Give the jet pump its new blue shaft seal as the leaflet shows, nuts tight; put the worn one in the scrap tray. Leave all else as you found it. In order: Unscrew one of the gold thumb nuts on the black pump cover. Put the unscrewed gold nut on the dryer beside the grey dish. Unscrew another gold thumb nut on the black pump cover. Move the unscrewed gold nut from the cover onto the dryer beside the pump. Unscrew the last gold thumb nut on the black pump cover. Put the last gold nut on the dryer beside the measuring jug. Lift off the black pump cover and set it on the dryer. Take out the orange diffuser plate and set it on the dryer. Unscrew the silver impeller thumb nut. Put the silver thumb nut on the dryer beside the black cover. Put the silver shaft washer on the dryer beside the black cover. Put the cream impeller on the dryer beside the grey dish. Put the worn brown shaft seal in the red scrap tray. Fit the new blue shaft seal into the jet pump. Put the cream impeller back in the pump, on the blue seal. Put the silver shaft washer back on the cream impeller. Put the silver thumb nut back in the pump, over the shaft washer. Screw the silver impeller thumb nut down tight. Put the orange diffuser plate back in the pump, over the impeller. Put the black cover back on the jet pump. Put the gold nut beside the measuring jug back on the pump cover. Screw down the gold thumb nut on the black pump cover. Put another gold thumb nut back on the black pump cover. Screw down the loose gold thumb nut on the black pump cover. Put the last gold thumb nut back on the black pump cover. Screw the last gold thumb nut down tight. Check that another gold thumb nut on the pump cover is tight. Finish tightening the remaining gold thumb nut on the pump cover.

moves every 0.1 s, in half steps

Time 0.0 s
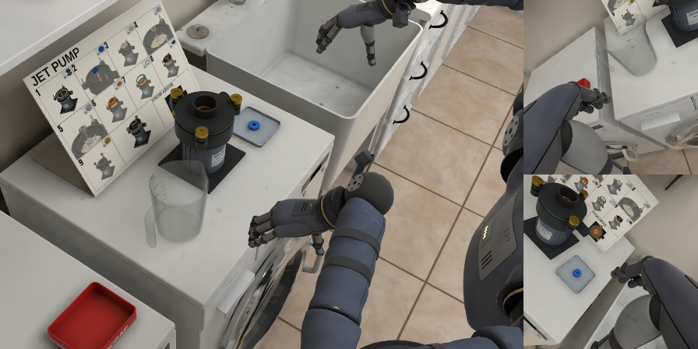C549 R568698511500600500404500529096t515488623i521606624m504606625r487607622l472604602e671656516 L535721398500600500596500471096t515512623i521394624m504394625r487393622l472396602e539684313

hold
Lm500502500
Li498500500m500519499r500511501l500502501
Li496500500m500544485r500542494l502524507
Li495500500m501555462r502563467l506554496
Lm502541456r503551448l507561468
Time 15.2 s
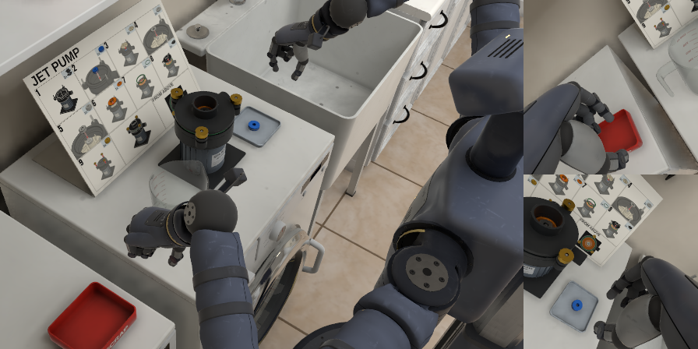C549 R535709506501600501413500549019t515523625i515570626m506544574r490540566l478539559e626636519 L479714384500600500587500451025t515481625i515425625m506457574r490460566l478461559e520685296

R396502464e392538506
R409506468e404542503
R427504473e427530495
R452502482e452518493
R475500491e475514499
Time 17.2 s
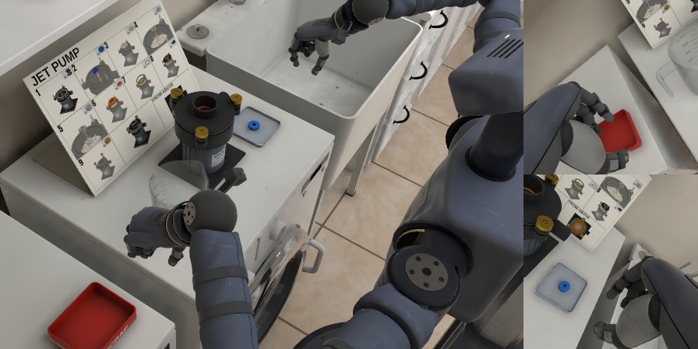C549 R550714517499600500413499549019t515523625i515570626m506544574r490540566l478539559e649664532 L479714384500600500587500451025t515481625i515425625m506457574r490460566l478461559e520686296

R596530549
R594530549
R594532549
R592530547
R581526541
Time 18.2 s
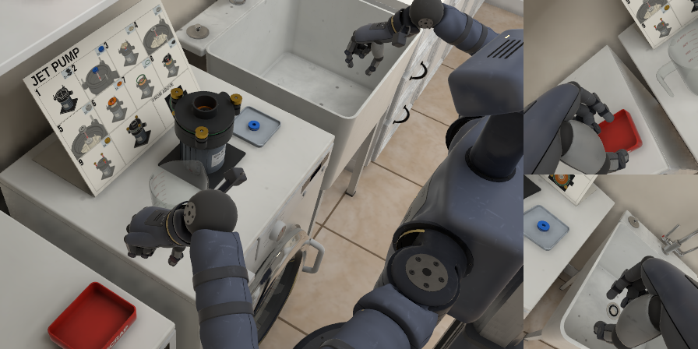C549 R584725535500600500413500549019t515523625i515570626m506544574r490540566l478539559e680707519 L479714384500600500587500451025t515481625i515425625m506457574r490460566l478461559e520686296

hold
Re490512501
Re482530501
Re479538501
Re477542499
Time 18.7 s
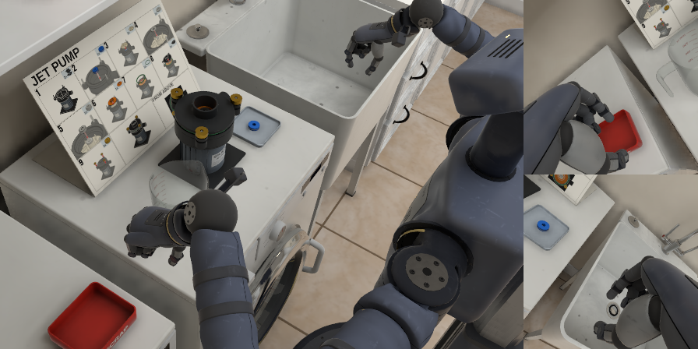C549 R584725535500600500413500549019t515523625i515570626m506544574r490540566l478539559e677712519 L479714385500600500587500451025t515481625i515425625m506457574r490460566l478461559e520686296

R500500500e472544499
Re470546498
Re462550498
Re458552496
Re453552495
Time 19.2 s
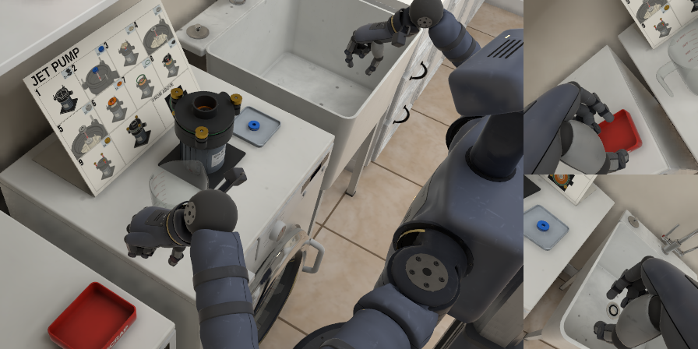C549 R584725535500600500413500549019t515523625i515570626m506544574r490540566l478539559e668725518 L479714384500600500587500451025t515481625i515425625m506457574r490460566l478461559e520686296

Re449550493
Re452544493
hold
hold
hold
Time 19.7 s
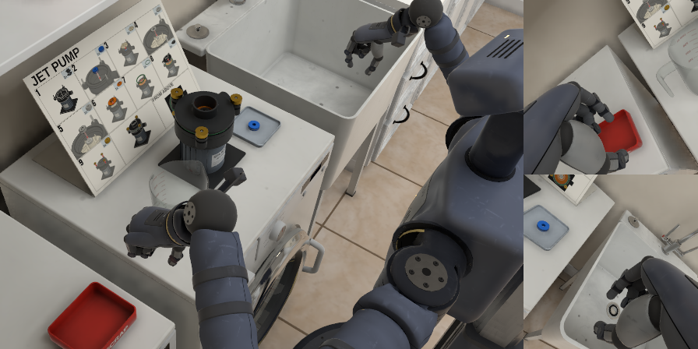C549 R584725535500600500413500549019t515523625i515570626m506544574r490540566l478539559e660734517 L479714384500600500587500451025t515481625i515425625m506457574r490460566l478461559e520686296

R475490485e497472520
R445480472
R427474462
R419472456
R419470456
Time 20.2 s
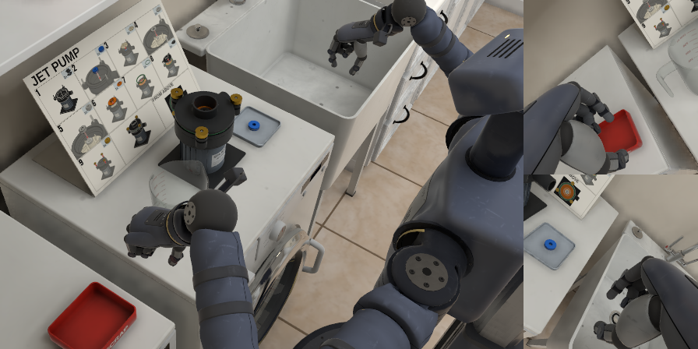C549 R570720527501600500413501549019t515523625i515570626m506544574r490540566l478539559e653721527 L479714384500600500587500451025t515481625i515425625m506457574r490460566l478461559e520686296

R420470457
R416470456e396474524
R409470451e395462520
R406470448e395452515
R405472447e399450508
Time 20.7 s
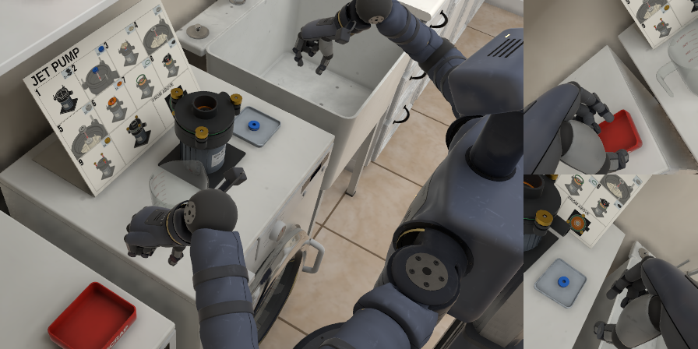C549 R547712515501600500413501549019t515523625i515570626m506544574r490540566l478539559e626710534 L479714385500600500587500451025t515481625i515425625m506457574r490460566l478461559e520686296

R402480450e405450499
R401488451e407456489
R401496451e406464479
R401500451e405478470
R408504455e414492466
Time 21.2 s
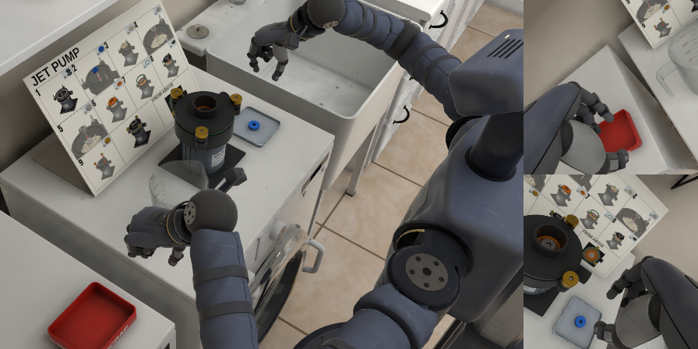C549 R521709502501600500413501550019t515523625i515570626m506544574r490540566l478539559e600700530 L479714384500600500587500451025t515481625i515425625m506457574r490460566l478461559e520686296

R426504463
R450504476
R473502487
R489500494
hold
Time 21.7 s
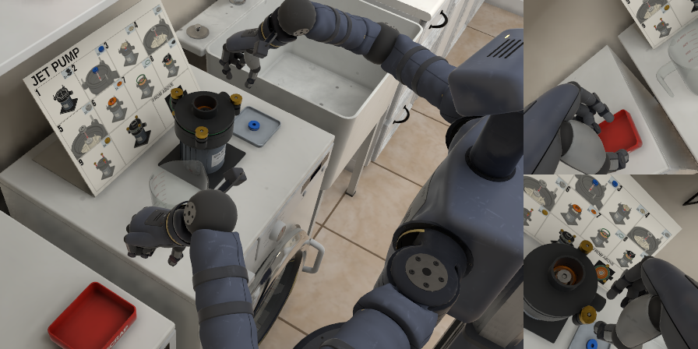C549 R509710496501600500413500549019t515523625i515570626m506544574r490540566l478539559e589699524 L479714384500600500587500451025t515481625i515425625m506457574r490460566l478461559e520686296

hold
R500500500
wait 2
R500526500
R500552500
R500564500
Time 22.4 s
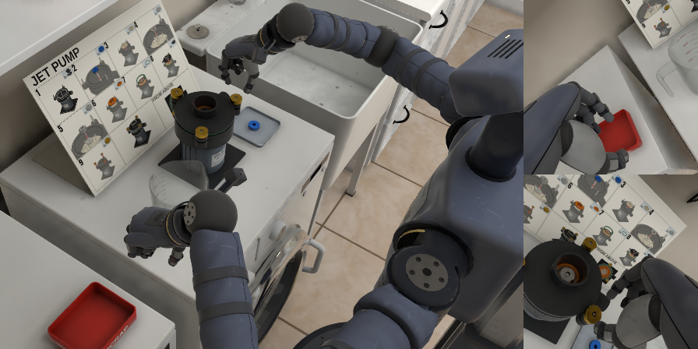C549 R509715496500600500413500549019t515523625i515570626m506544574r490540566l478539559e591702525 L479714384500600500587500451025t515481625i515425625m506457574r490460566l478461559e520686296

R504558502
R528536506
R548512510
R526500495
R492500474
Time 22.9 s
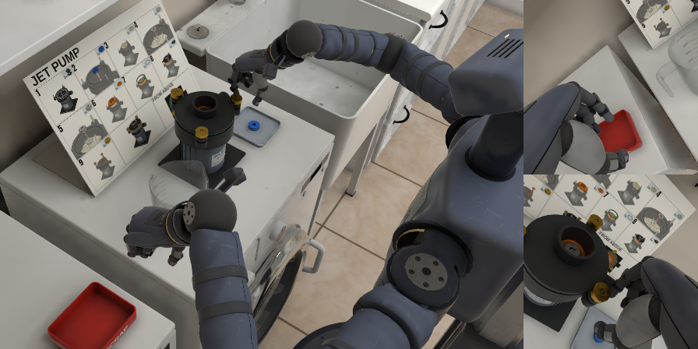C549 R515723497500600500413500550021t515523625i514573626m506544574r490540566l478539559e597707527 L479714385500600500587500451025t515481625i515425625m506457574r490460566l478461559e520686296

R477500458499498499500
R471500450i502494499e462494481
R454500478i503488499e462488481
R440498518i502488498
R468498542i500497500
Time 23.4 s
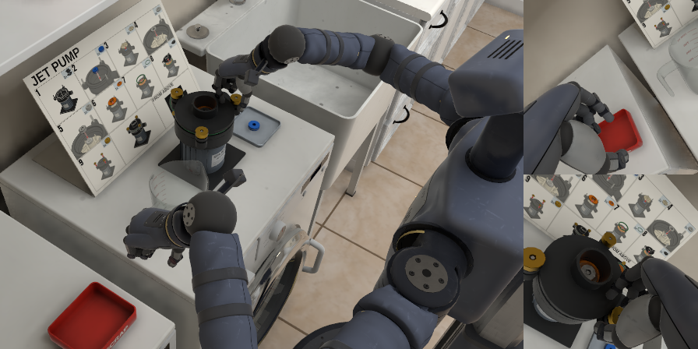C549 R506723491501600500413501549019t515523625i516570625m506544574r490540566l478539559e588706522 L479714384500600500587500451025t515481625i515425625m506457574r490460566l478461559e520686296

R505500543i499502500
R520500544
R526500544t493503499
R546502519t490507498
R561502486t491511498
